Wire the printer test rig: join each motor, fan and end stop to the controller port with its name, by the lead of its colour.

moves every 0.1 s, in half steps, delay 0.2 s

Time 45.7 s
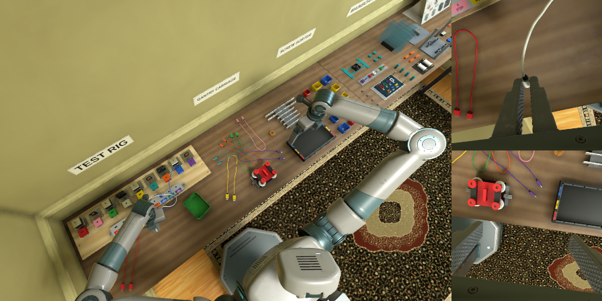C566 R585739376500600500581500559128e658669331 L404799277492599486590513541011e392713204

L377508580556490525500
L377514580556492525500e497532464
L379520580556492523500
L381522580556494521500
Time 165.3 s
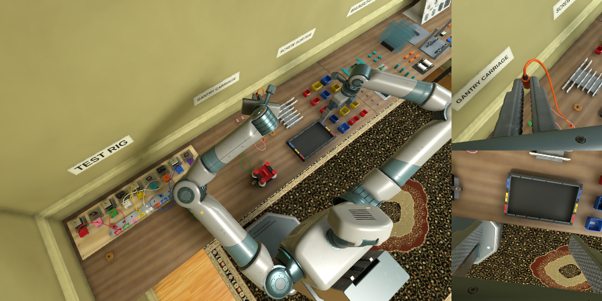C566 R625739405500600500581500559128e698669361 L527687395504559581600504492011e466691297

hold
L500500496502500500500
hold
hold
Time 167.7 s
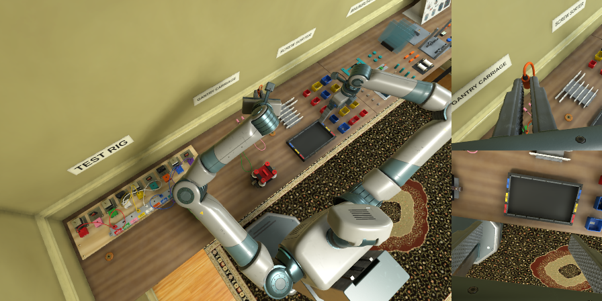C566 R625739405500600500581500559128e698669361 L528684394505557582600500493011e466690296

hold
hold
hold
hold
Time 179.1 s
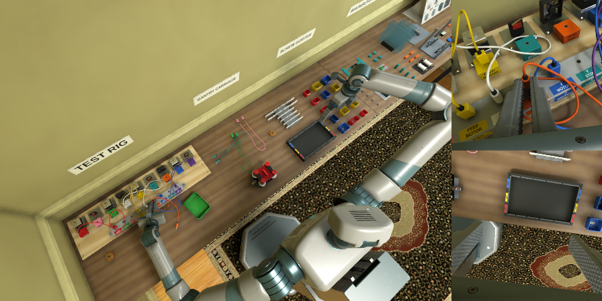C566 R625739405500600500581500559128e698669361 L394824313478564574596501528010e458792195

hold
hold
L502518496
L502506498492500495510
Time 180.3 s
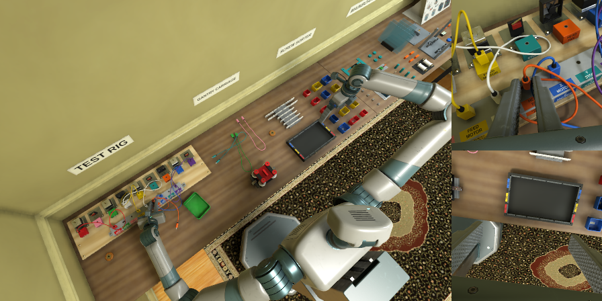C566 R625739405500600500581500559128e698669361 L394823314479565573596500528018e457791196

L497480508
hold
hold
L502500500502500500490
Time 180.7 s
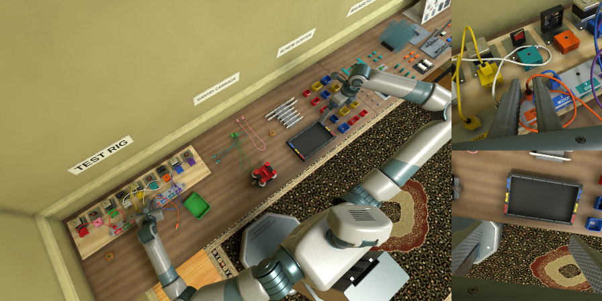C566 R625739405500600500581500559128e698669361 L393819316479566572596500528018e455789198

hold
L502500500
L502500500500500500497
hold
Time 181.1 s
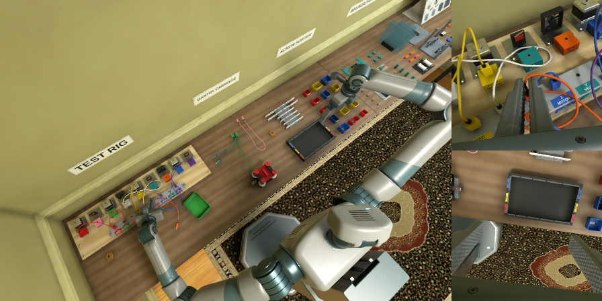C566 R625739405500600500581500559128e698669361 L393818316479565573596500528007e455789198

hold
L502502498
L502514498
L502526496
L504534494
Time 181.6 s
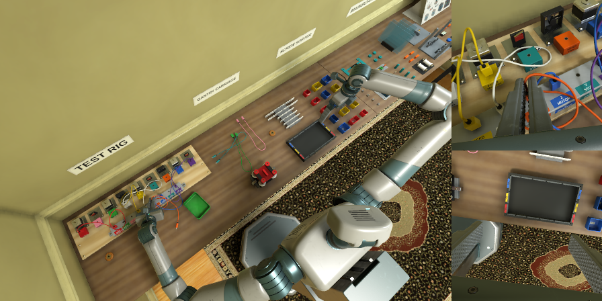C566 R625739405500600500581500559128e698669361 L393818316479565573596500528006e455789198

L504540494
L504546494
L504550494
L504552494
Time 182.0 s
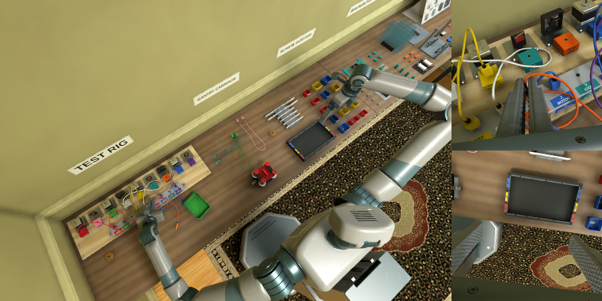C566 R626739405500600500581500559128e698669361 L393819316478563575596501528006e456791197

L504552496
hold
L504552496
hold
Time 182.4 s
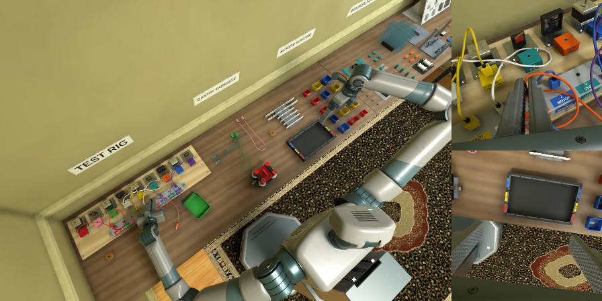C566 R626739405500600500581500559128e698669362 L393819316477562575596501528006e457791197

hold
L500532500
L498518502
L498520502
L500526500
L502534498496500500505
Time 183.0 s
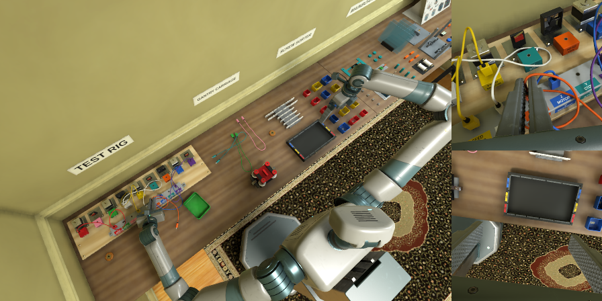C566 R625739405500600500581500559128e698669361 L393819316478564574596500528006e455790198

L502540496
L502540496496500500497
L502544494
L502546494
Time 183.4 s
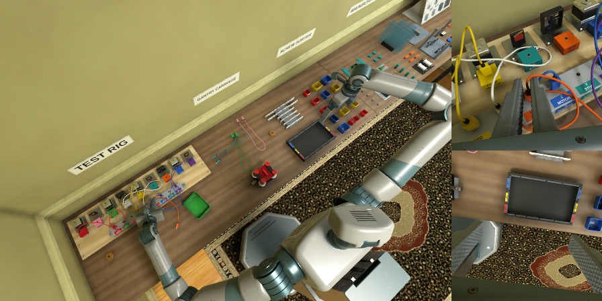C566 R626739405500600500581500559128e698669361 L393819316478563574596500528011e456791198

L502548494
hold
hold
L500524498490500497510
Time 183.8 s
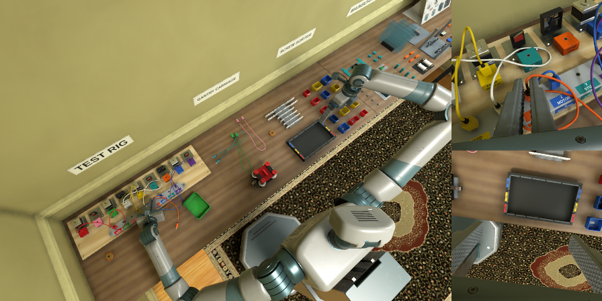C566 R626739405500600500581500559128e698668361 L393819316478562575596501528010e456791197

L498502498
L500492494
L503470490498500500500
L512464479
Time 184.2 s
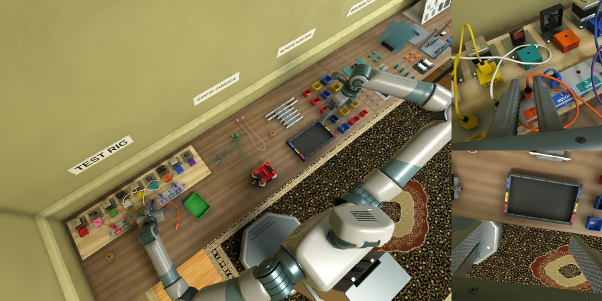C566 R625739405500600500581500559128e698669361 L393821316479565573596500528020e456791198

L518456473
L526446480
L533436491e491478483
L546428504
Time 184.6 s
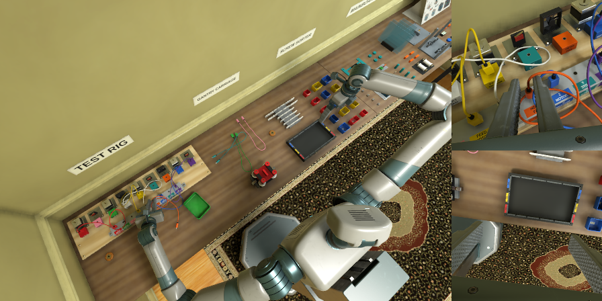C566 R625738405500600500581500559128e698669361 L395814313479565573596500528019e454786193

L553420512
L555416517
L553422518
L543438516
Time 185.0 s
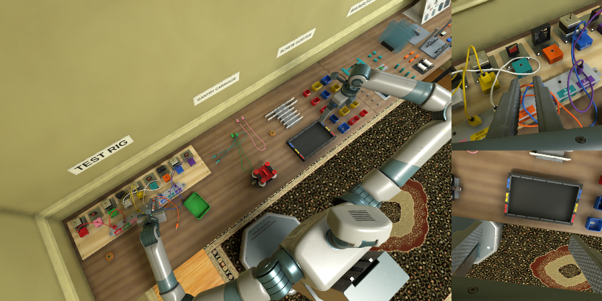C566 R625739405500600500581500559128e698669361 L403800314478565573596500528020e452782192

L531456511
L518476503
L508490501
hold
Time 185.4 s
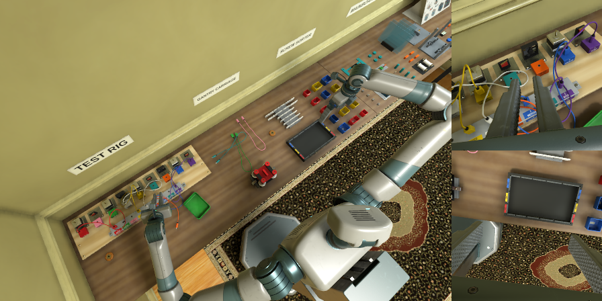C566 R625739405500600500581500559128e698669361 L409789316478565572596501528020e450779193

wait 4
L502502498
hold
hold
hold
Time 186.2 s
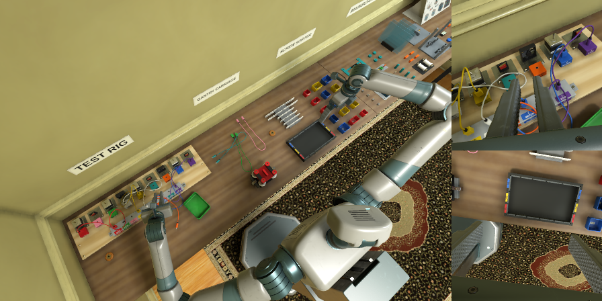C566 R625739405500600500581500559128e698669361 L410789317479565573596500528020e450779194

B500497500
B500490500
B500479500
B500468500
B500459500
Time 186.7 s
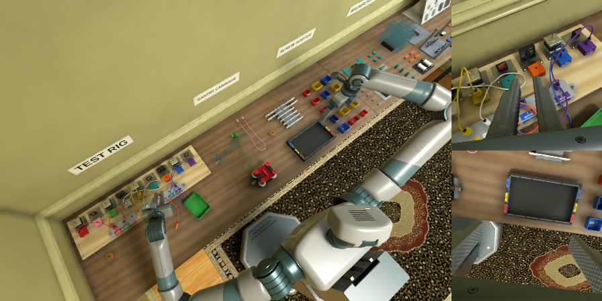C566 R626738406500600500581500559128e699669362 L411789317479565573596500528020e451779195

B500450500
B501443500
B501439500
L502502500 B500436500
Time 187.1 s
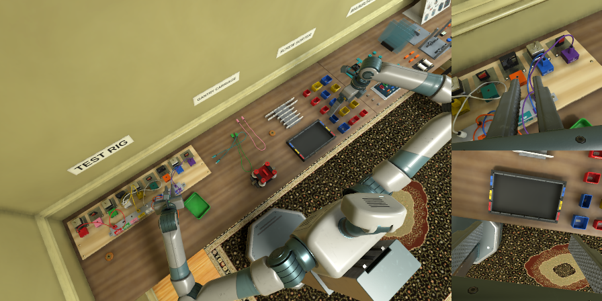C566 R640739416500600500581500559128e713669372 L425789328479565573596500528020e465779205

B500434500
B500434500
B500437499
B500441499
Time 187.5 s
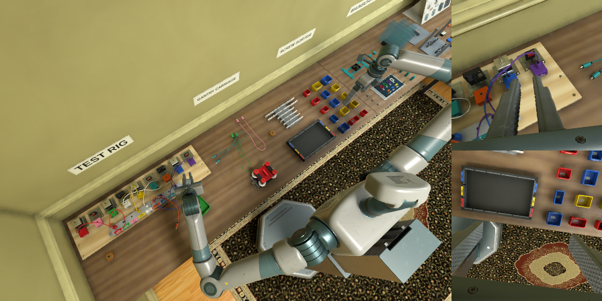C566 R666739435500600500581500559128e742669393 L451789347479565573596500528020e493779226

B501447500
B501454500
B500463500
B500473500
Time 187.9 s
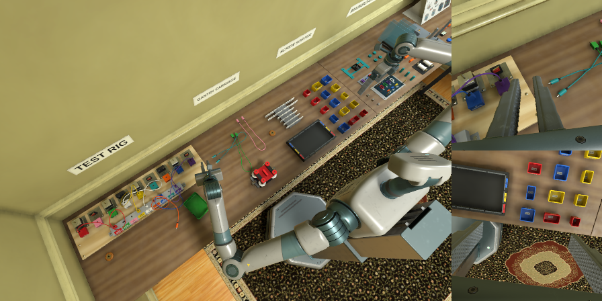C566 R687739451500600500581500559128e761669408 L472789362479565573596501528020e512779240

B500484500
hold
hold
hold
